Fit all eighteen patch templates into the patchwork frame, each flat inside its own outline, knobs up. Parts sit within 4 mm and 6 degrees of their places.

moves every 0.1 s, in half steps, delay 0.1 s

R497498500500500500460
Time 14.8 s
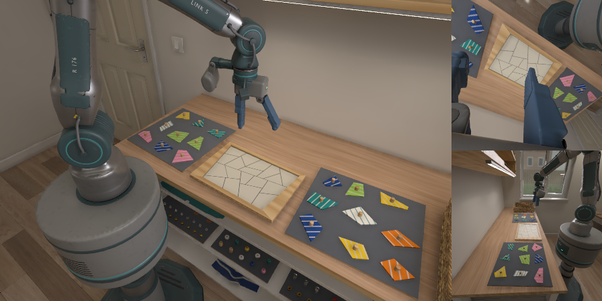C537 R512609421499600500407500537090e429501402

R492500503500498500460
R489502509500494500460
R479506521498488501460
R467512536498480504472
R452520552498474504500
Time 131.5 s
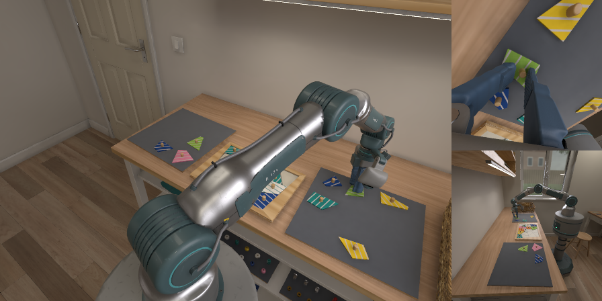C537 R618680420498599484489484402022e552571378

hold
hold
R499498498500500500488
hold
hold
R496500498
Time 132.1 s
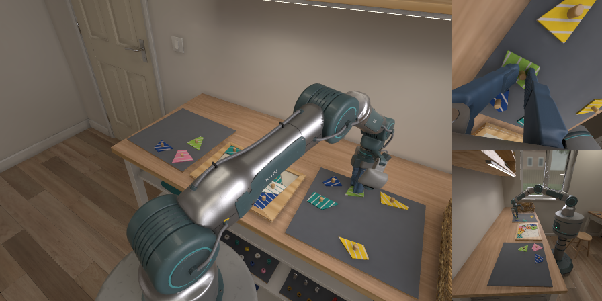C537 R618680420498599484489484402012e552571378

hold
R496498498500500500497
hold
hold
R496490498
R494478499500502500500
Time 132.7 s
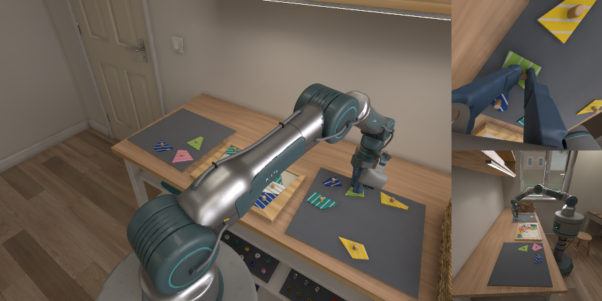C537 R618680420498599484489484402012e552571378

R487460503502508499500
R473448508500518500500
R449450519500538500500
R426460529500556500500
R411476536500566500500
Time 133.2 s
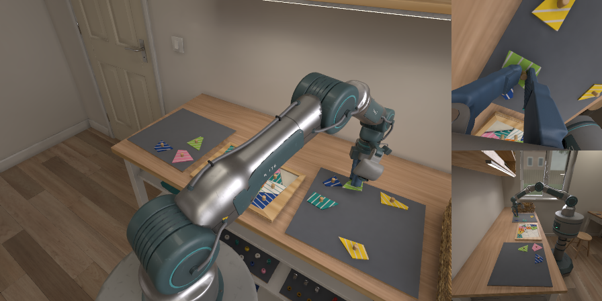C537 R611671422495599485470485406012e547561378

R407488536501570502500
R407498536501570502500
R407498536500570503500
R408496538500572503500
R407496539501572502500
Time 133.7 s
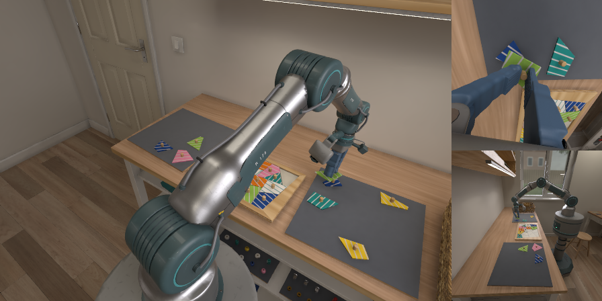C537 R588669432488599490421484441012e538552382

R408496538501572502500
R408496538502572503500
R408496538502572503500
R408498538501570502500
R408496538501570502500
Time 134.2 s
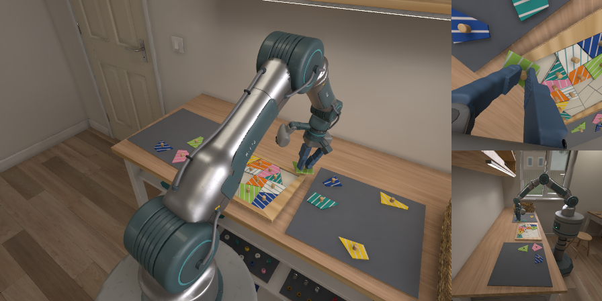C537 R565669442484599500401484501012e527543385

R410498537501572502500
R410496537503572500500
R411496538503572500500
R411496538501570502500
R411498538501572502500
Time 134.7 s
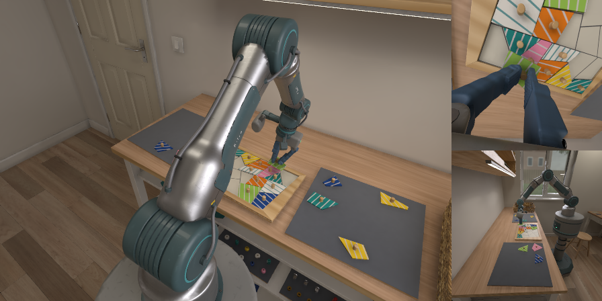C537 R542669452488599510421485560012e514536387

R410498537501572502500
R410496537501572502500
R412496537501570502500
R412498537501570502500
R413500534501572502500
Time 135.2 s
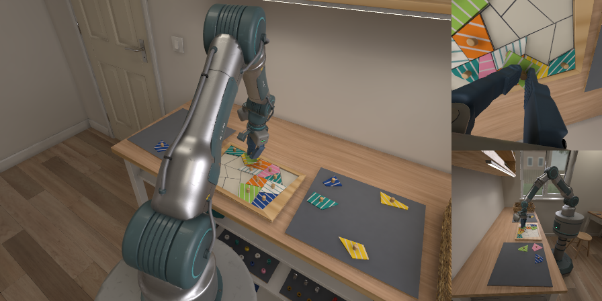C537 R522669461495599515466484593012e502534391

R414502533501570502500
R426508529503560500500
R440516524502548499500
R463518514500530500500
R484516505501514502500
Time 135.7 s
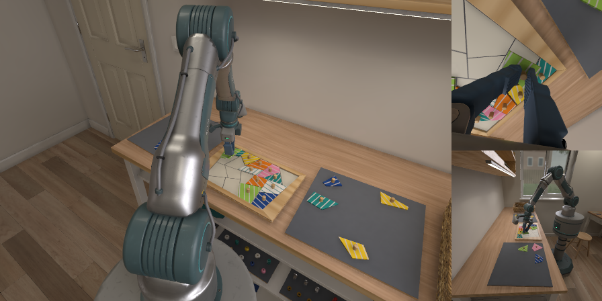C537 R501672469505599516523484596012e487536397

R497508500
hold
hold
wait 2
R503498498
R505498496
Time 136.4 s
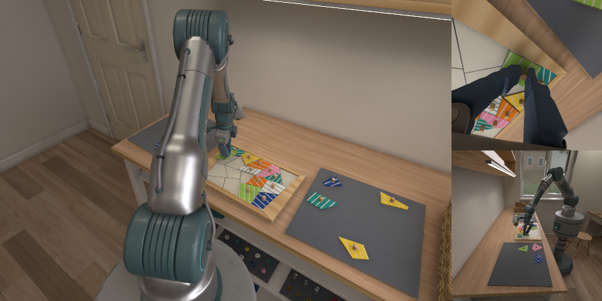C537 R499674470505599516526483595012e487537397

R505498496
hold
hold
hold
R502508499500502500500
R503518498
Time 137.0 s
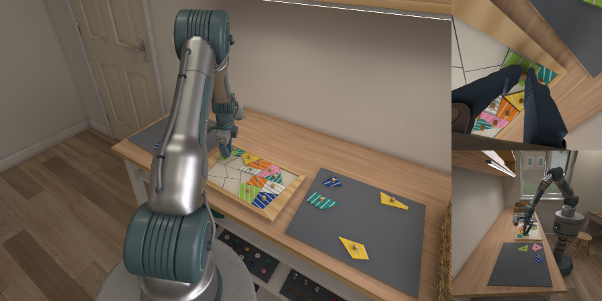C537 R500674470505599516526483595012e487538398

R502522496
R500518497
R499512498
R498506501
R498502501
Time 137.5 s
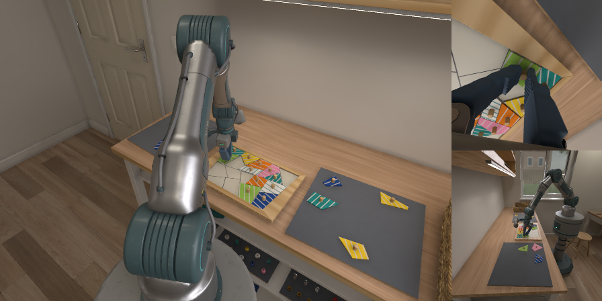C537 R500679470505599516527483595012e488541400

hold
hold
R500498497500500500506
hold
hold
hold
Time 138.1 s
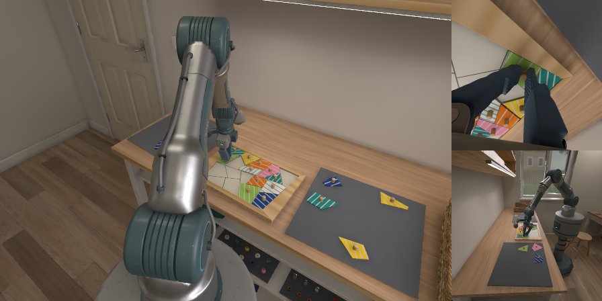C537 R500679470505599516527484595013e487541400

R502496499
R500488500
R501478502
R494460502
R484446505500498500504
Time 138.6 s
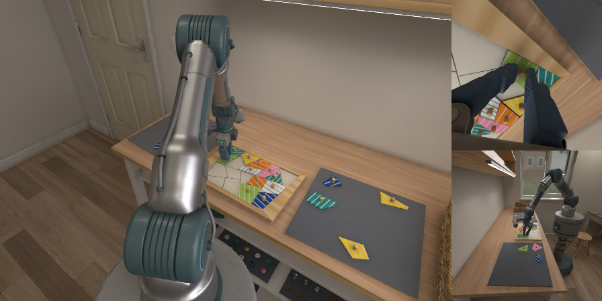C537 R500676471505599516527483595018e487539399

R451448512500494500500
R420460524500492500500
R394480533500490500500
R382490540500488500500
R378498538500488500500
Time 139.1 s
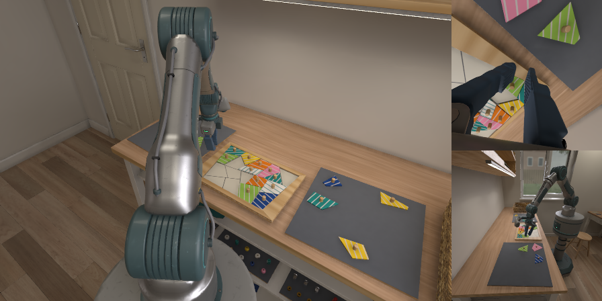C537 R482668476504599516521483596022e479536397

R377498537500488500500
R378496536501488502500
R380496537500486503500
R387498537500486503500
R396502532501488502500
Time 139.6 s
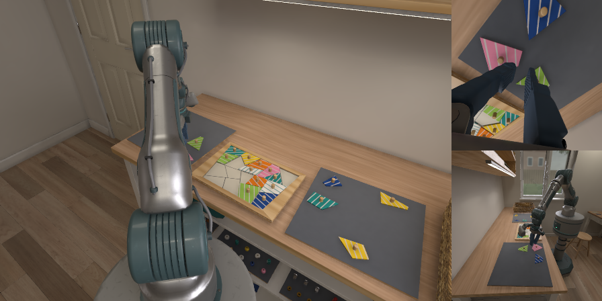C537 R448668488502599515509485598022e460545403

R414506526501488502500
R433510518501488502500
R461514512501492502500
R481514505501494502500
R494506499
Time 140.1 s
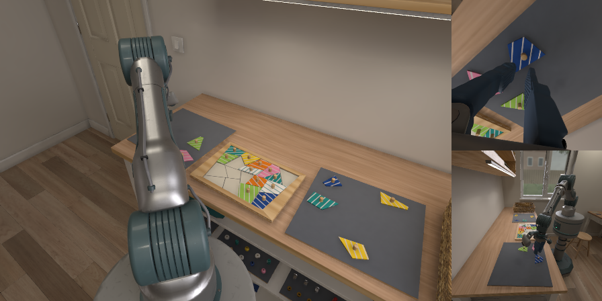C537 R433671492501599515501485599022e452552405

hold
R500496497
hold
R499500498
R492510499
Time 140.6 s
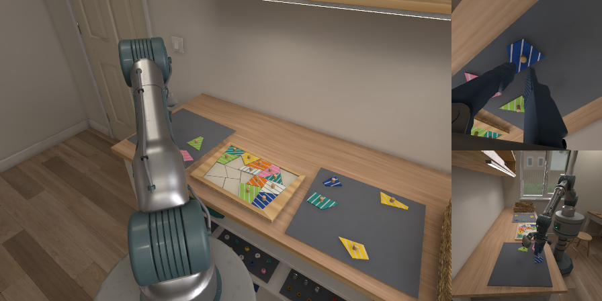C537 R433672493500599516500484599022e452553406

R482522499
R478530497
R478532497
R486524498
R494514499
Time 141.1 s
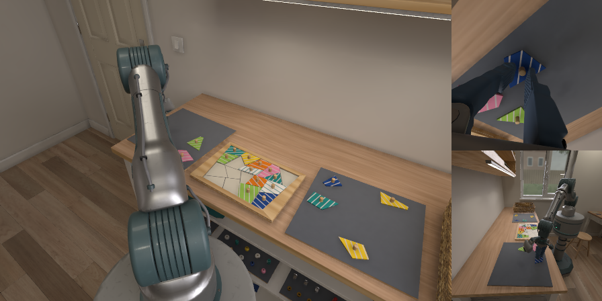C537 R428679493500599516500484599022e449558407

R500504497
hold
R502496496500500500488
hold
hold
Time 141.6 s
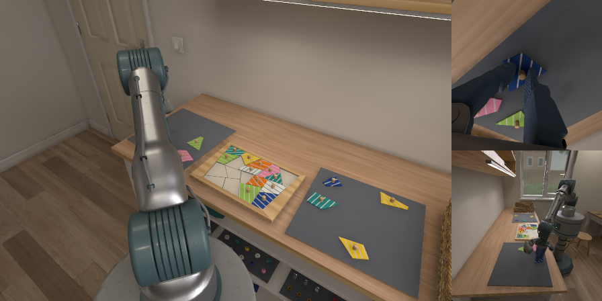C537 R428680493500599516500484599012e449559408

hold
hold
R500498497500500500497
hold
hold
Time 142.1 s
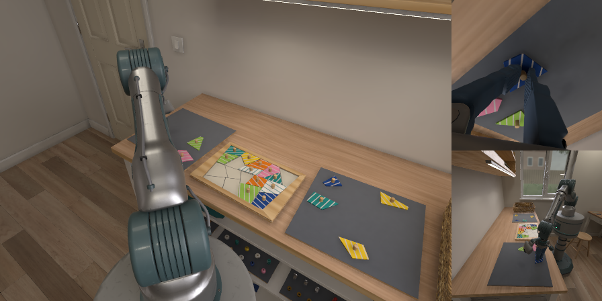C537 R428680493500599516500484599012e449559408

R500488497
R502476496501498502500
R512460493501494502500
R527450486501486502500
R556450477500470500500
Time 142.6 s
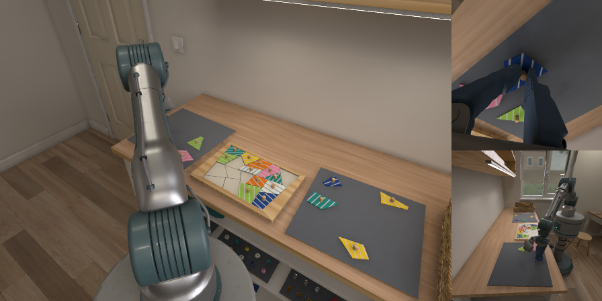C537 R429675492499599516498484599012e450556407

R582460465500454500500
R605478457500446500500
R616490451500442500500
R622498449500442500500
R624498448500442500500
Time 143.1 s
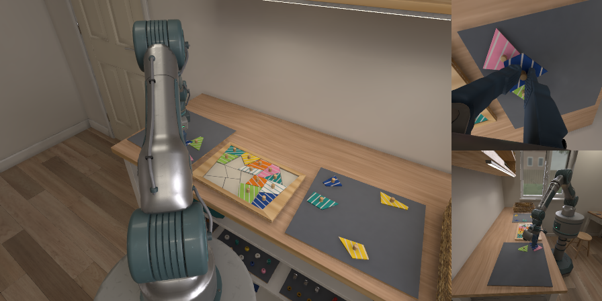C537 R456669482491599515452483586012e467541401

R624498448500442500500
R624496448500440500500
R623498446500440500500
R621498447502440499500
R613500451500442497500
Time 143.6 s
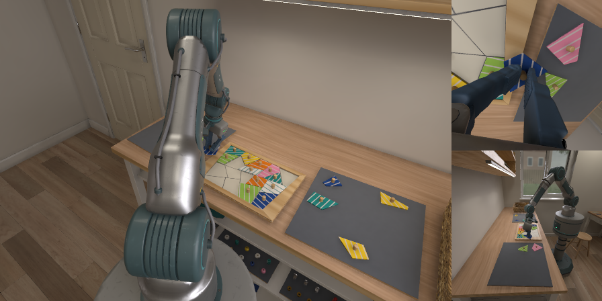C537 R487669469484598509416481550012e487536397

R604502455500444497500
R585510462499450498500
R564516471500460500500
R537520482500476500500
R515516491500490500500
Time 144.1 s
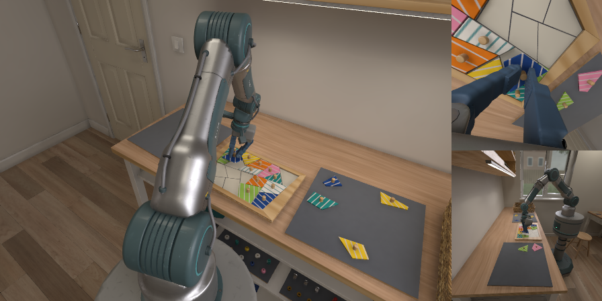C537 R506672461481598504403481516012e498538395

R502508496
hold
R500498500500500497500
hold
hold
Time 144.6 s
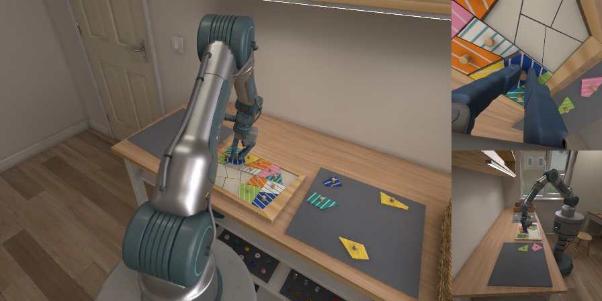C537 R507674461482598503403482513012e499539396

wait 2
R500508497
R500520497
R499524498
R500518500
R499510498
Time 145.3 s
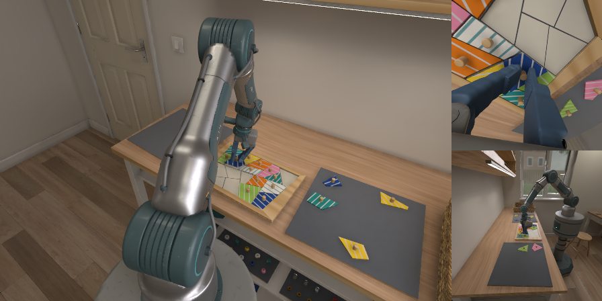C537 R507677461482598503403482514012e500542398

R500506497
hold
hold
hold
R499498498500500500505
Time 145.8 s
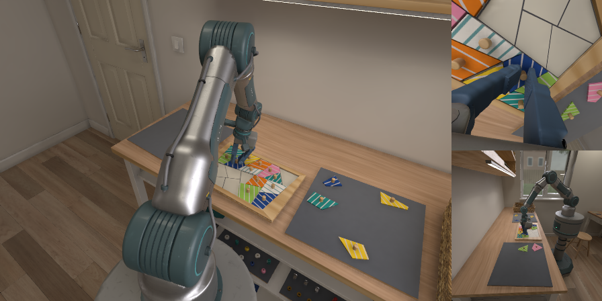C537 R507679461482598503403482513012e500543399

hold
hold
hold
R498492497
R498484497
R500470497
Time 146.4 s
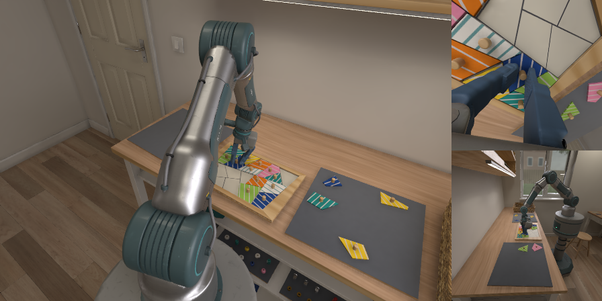C537 R507679461482598503403482514017e499542398

R508454497
R533448490500500500505
R567454482
R598472473
R612486469500498500500
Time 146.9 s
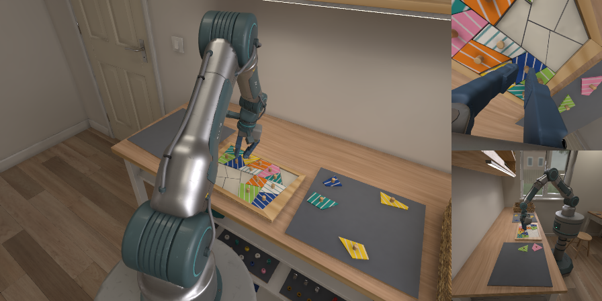C537 R513669459482598503403482513019e502537394

R617496468
R617498468
R618498467499500498500
R618498467
R617498468
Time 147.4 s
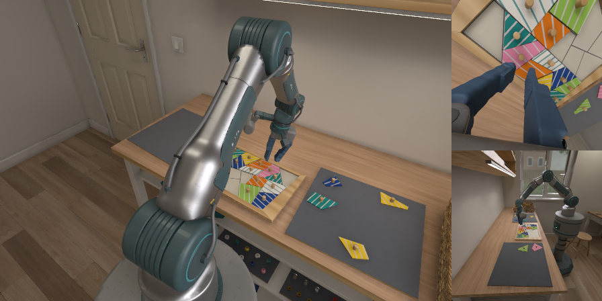C537 R546668451482598503403481512022e521541388

R617498468499500496500
R615498469
R615498469
R614498471499498498500
R608500470
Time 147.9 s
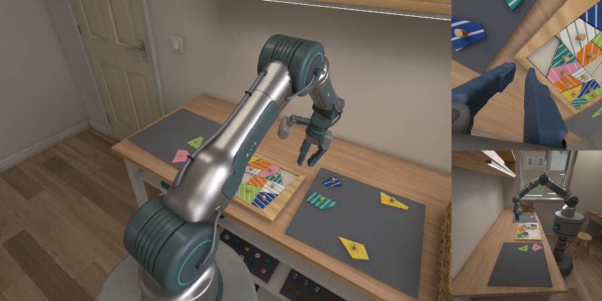C537 R577668443483598502402483512022e536551383

R593504474
R574510478500500497500
R552514485
R530514492
R512510496
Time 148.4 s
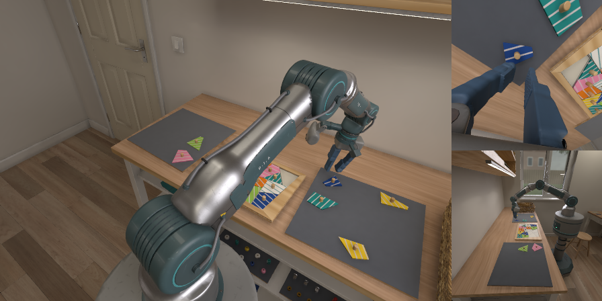C537 R597671438483599502402483511022e545561381

hold
hold
R497496500
hold
R498504494
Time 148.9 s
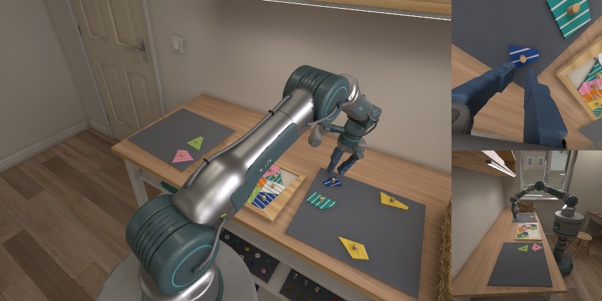C537 R598672438484599502402483512022e545562381

R497516482499498498500
R496528475
R494534476
R495530481
R496518488
